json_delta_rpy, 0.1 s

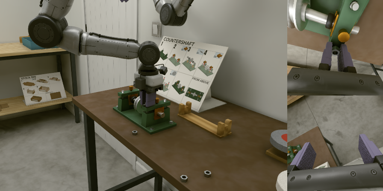R 593 -162 454, 25 72 -64, 94 -34 -1, 94. L 25 85 105, 0 0 -100, -99 -14 0, 16. Base. Camera -651 594 437, 76 -55 -34, -58 -81 2

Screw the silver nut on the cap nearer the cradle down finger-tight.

{"left": {"rotation": {"roll": 0.0, "pitch": 0.0, "yaw": -6.1}, "grip": 0.28}}
